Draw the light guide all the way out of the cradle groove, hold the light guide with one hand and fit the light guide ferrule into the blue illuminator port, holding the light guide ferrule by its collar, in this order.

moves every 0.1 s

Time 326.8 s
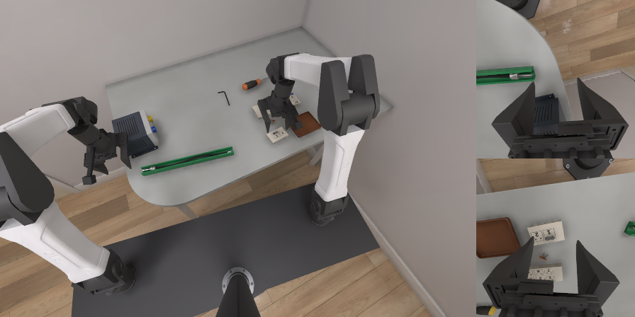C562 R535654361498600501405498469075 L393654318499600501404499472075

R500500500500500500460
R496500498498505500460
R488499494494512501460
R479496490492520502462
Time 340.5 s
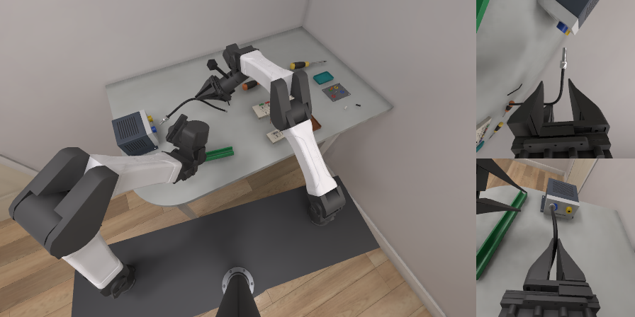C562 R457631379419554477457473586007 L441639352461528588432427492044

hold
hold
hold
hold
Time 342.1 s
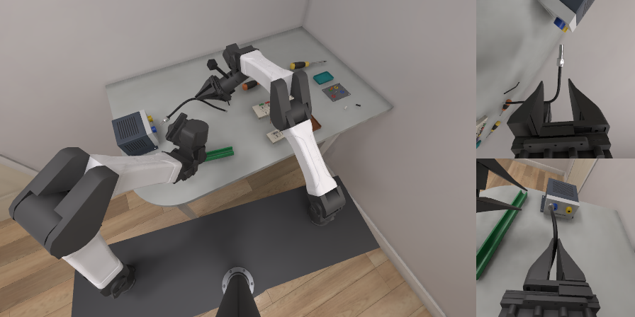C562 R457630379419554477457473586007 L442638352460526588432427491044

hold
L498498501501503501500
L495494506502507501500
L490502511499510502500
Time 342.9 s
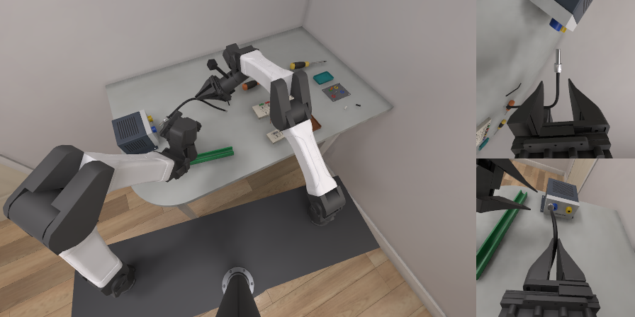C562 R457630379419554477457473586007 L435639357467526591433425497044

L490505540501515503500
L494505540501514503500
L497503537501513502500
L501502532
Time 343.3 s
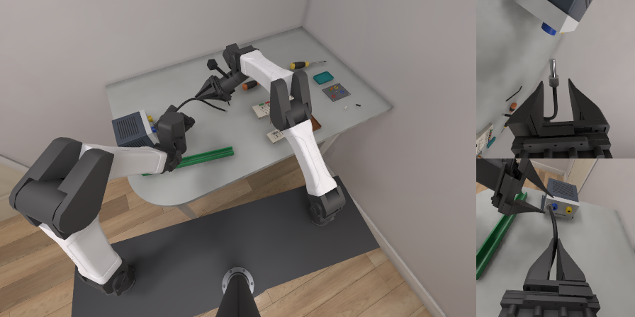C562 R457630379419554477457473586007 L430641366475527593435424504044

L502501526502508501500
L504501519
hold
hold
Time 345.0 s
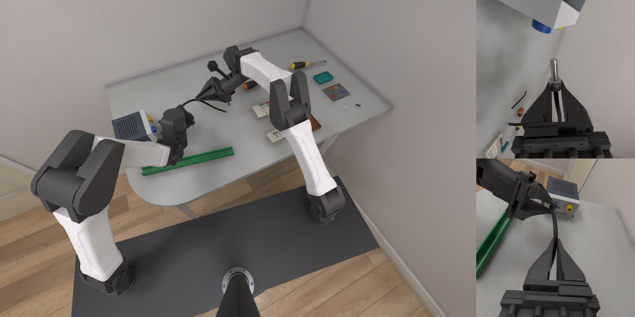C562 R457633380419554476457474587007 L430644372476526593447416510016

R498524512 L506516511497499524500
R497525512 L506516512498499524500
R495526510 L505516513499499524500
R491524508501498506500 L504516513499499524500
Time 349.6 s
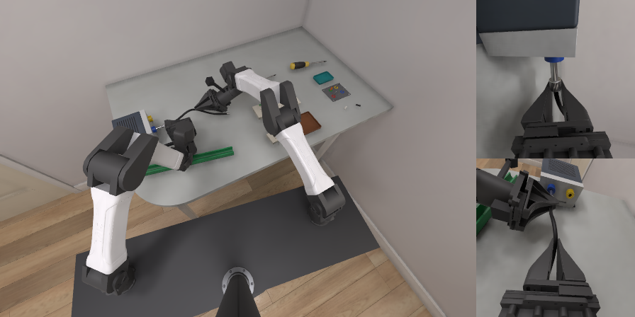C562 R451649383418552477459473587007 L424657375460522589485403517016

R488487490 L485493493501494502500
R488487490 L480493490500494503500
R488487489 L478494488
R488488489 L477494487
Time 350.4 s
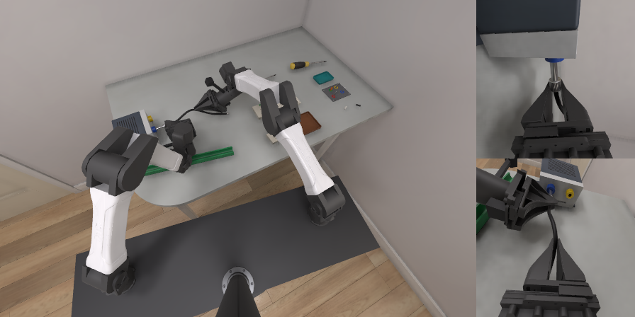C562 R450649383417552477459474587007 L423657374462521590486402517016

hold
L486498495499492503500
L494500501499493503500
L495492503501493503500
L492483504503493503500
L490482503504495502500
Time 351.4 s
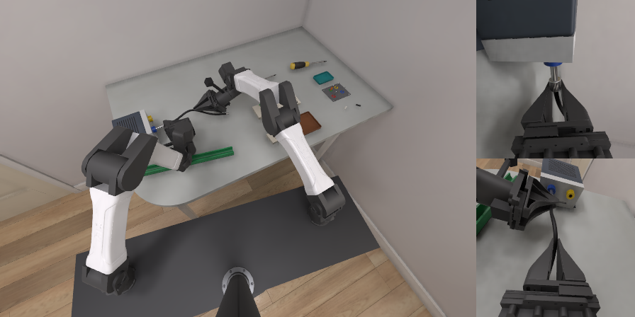C562 R450649382418552477459474587007 L422656374459521589486402517016

hold
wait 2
R490486491 L483490495502494503500
R488486491 L474497488500491504500
R487486490 L465501482498486504500
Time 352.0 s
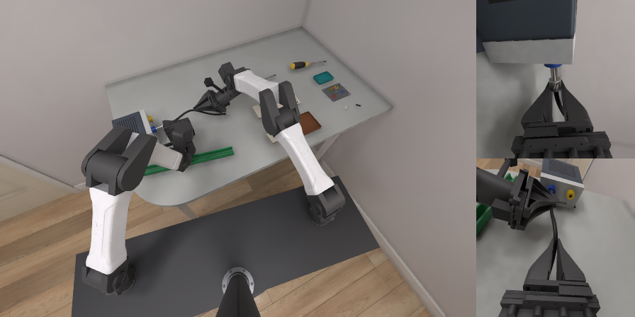C562 R450649382418552477459474587007 L421657374458521588486402517016

R487486490 L459504477496482504500
R488486492 L453510474494479506500
R487486491 L446514470492476509500
R486486490 L439510466494475508500
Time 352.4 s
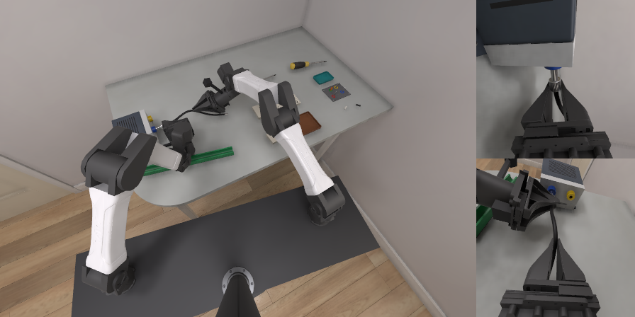C562 R449649382418551477459474587007 L420657373457521588486402517016

R485486489 L432504461496474507500
R485487488 L426503456495474508500
R485487487 L420504452494473510500
R485486488 L418510449491469510500
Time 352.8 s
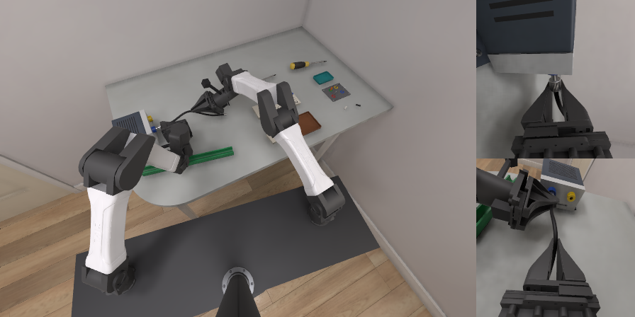C563 R452649380417551476459474587007 L423656372458520588487402517016

R487484491 L417515447489464510500
R487483492 L415515446489461510500
R486483491 L414512445
R485483490 L414508446491463510500
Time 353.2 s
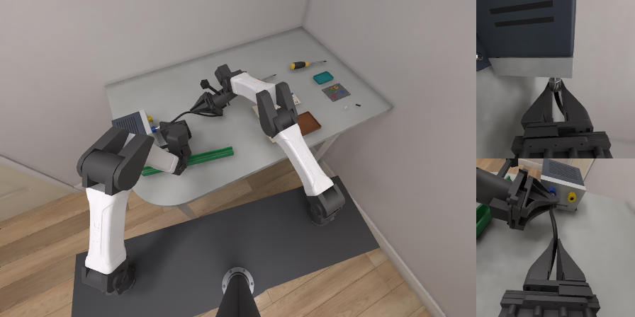C562 R446650380417551476459475588007 L417657372459520589488402517016

R484483489 L414504446492465510500
L414503447493466510500
hold
L415502448
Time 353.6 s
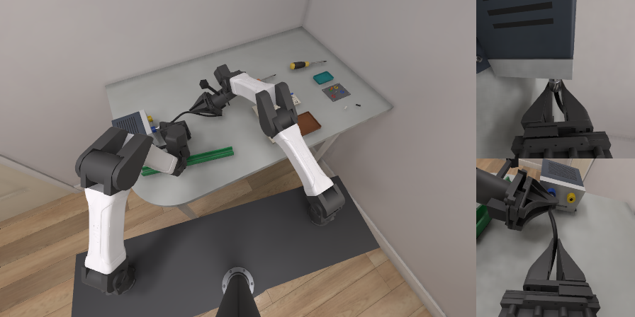C563 R451649380417551476460475588007 L422657371462521590488402517016

hold
hold
R487484489 L410502445492455510500
R486484488 L405503441491449511500
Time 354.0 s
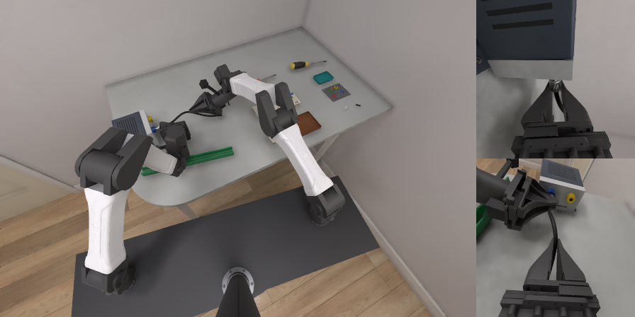C563 R450649380417551477460475588007 L422656372462520590488402517016

L399511433488444513500
R486484488 L398516427486443516500
R488484490 L396512426487447516500
R488483491 L394506425490450515500
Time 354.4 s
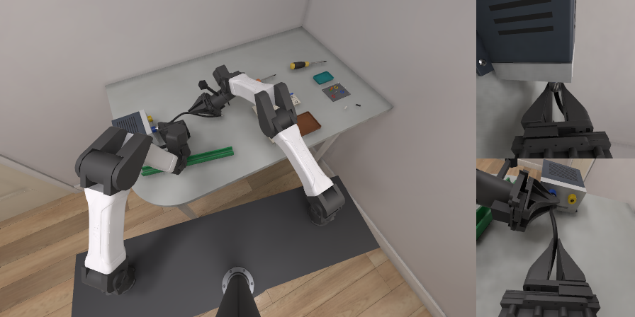C562 R444650379417551476459475588007 L415657371455522587488402518016

R487483490 L397504428491454514500
L400504430491456513500
hold
hold
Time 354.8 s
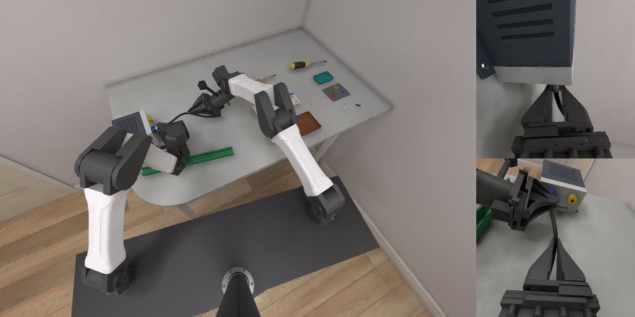C563 R449650379417551476459475588007 L419657370456521587488402518016

L421503447493462511500
L442503461494470508500
L464501475496478506500
L484501486497485504500
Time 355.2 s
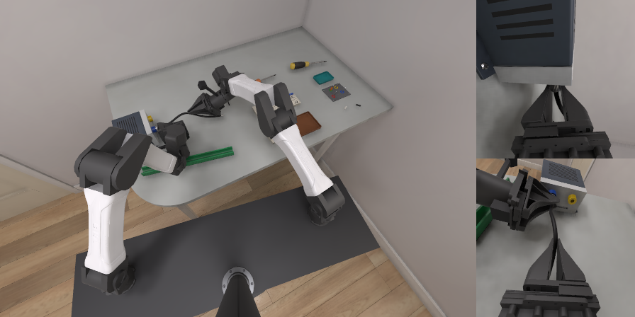C563 R449650379417551476459475588007 L420656371457521588488402517016

L503499499499493502500
L519497509501500499500
L522497511502506498500
L520496511504511497500
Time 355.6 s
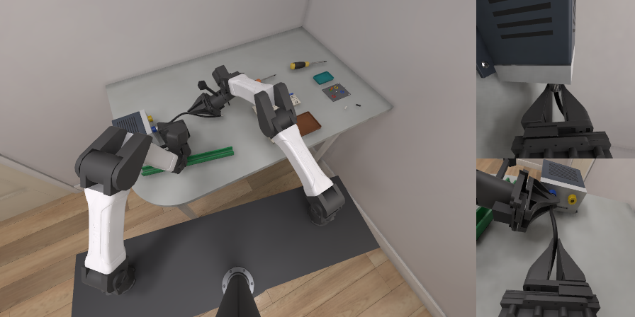C562 R444650379417551476459475588007 L417657371456522587488402518016

L518496510504511496500
L517496510504511496500
hold
hold
R493492492505500495500 L508498505502505498500
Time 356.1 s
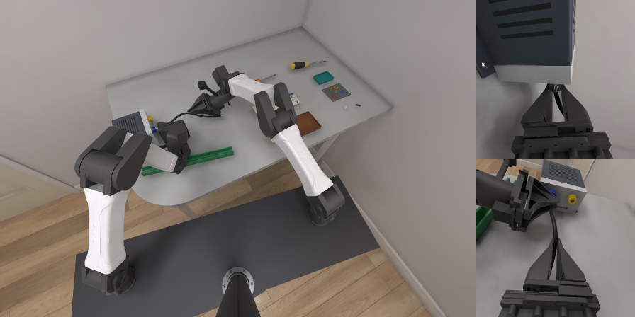C562 R444650379417551476459475588007 L418657371457521588488402518016

R496502492507501488500 L501499502500501500528
R497510492510503482500 L500499501500500500500
R496511491511503479500 L500498500
R494506492512505479500 L505494494
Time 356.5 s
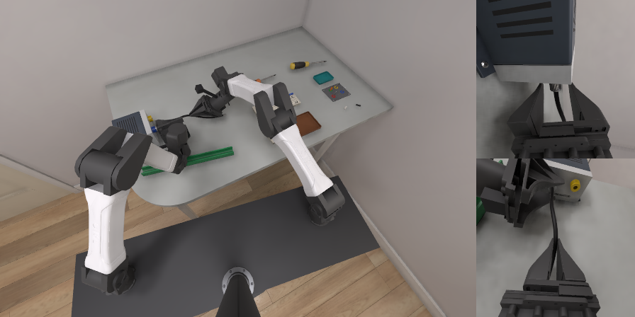C562 R445656380423562482459476588007 L417657371457522588488402518044

R492498495513505480523 L511488486
R492490496511504485500 L516479477
R495485498 L521467469
R506478502503502495500 L523454469
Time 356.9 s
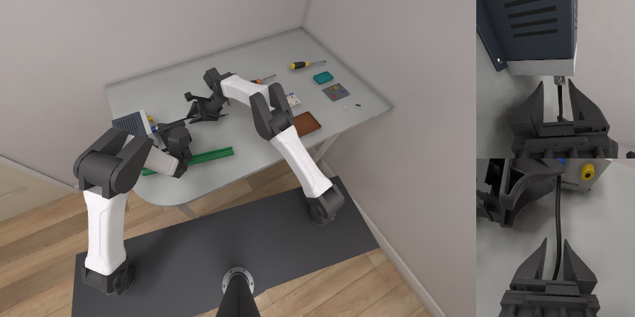C562 R442660377434574489457475587030 L421657366459524588489403522044

R516469506501501499500 L520447470
R518453507501501502500 L515451471
R519437510503500504500 L509461472
R518427509 L503476477
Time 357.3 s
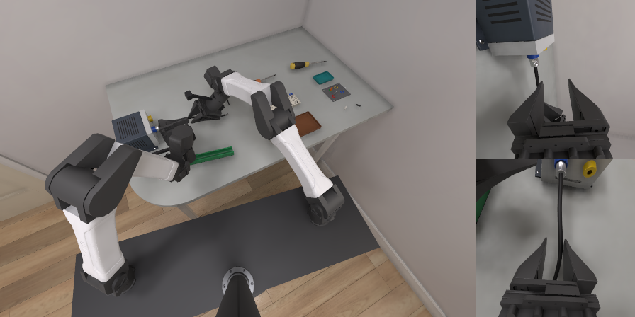C562 R446657378435576489458477588030 L428641360460520590488402516044

R515425504
R511430500
R509439495
R507452494
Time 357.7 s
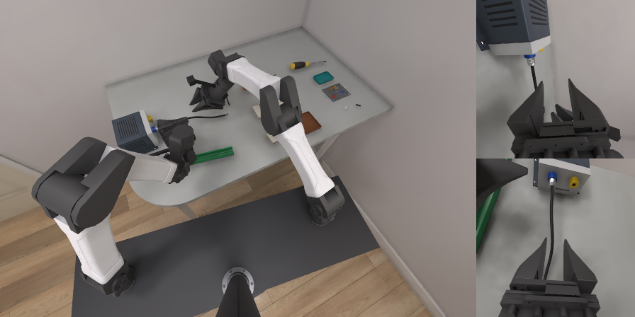C562 R450643381434575491459474587030 L428640357459521589488402517044

hold
R505471496501499502500
hold
R503474499
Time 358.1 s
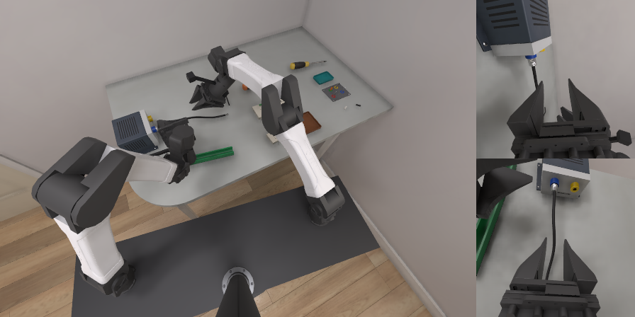C562 R451640379435575489458476588030 L428640357459521589488402518044

hold
hold
hold
hold
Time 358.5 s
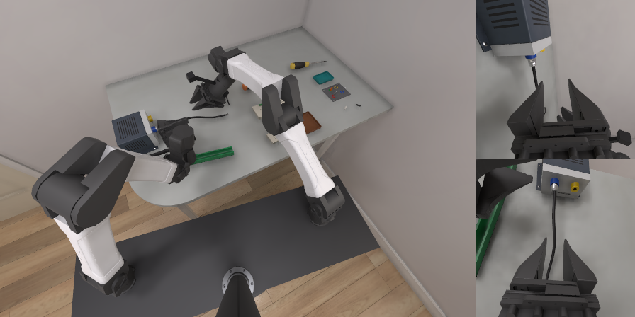C562 R451640379435575489458476588030 L428640357459521588488402518044

hold
hold
hold
hold
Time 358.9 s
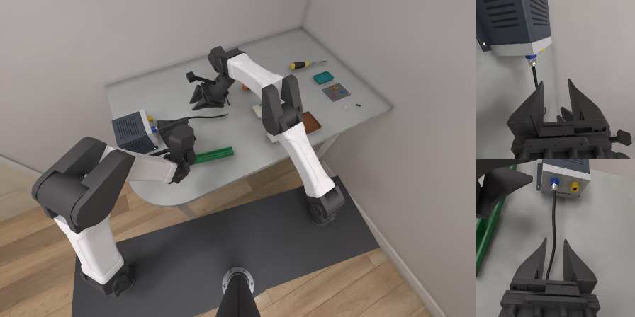C562 R451640379435575489458476588030 L428640357459521588488402518044

done
